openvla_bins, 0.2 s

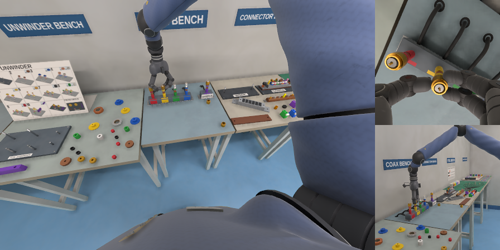R -157 -229 793, 0 65 76, 80 -46 39, 15, tips 0 -20 158, 15 18 159, -15 18 160. Base. Camera 563, 0 -64 -77

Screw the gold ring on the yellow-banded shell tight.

127 127 128 130 180 189 0 128 129 129 128 128 128 128 128 128 128 128 128
